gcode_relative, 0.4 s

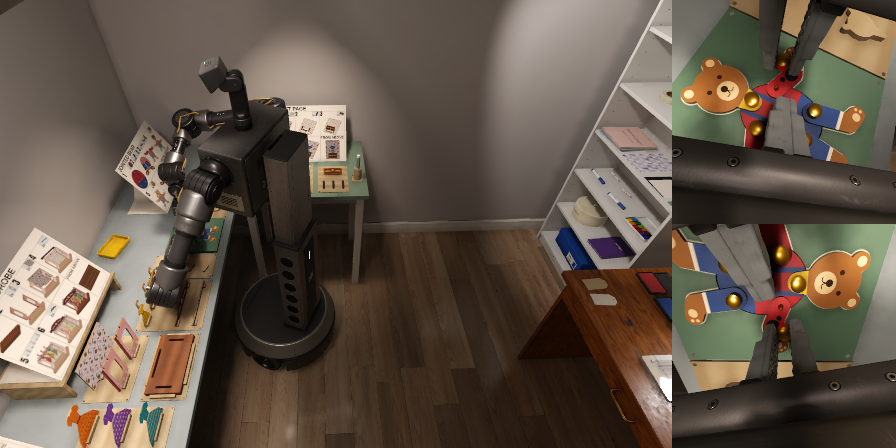R 368 83 39, 0 0 -100, 80 60 0, 14. L 332 115 23, 44 -60 -67, -80 -59 0, 0. Base. Camera -697 1062 1318, 25 -66 -71, -94 -35 0

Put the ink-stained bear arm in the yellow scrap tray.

T1 G91 G1 X29.1 Y-72.4 Z7.7 A0.0 B0.0 C0.0 S0.0
T2 G91 G1 X6.3 Y-12.2 Z14.2 A14.1 B4.8 C-6.3 S33.0
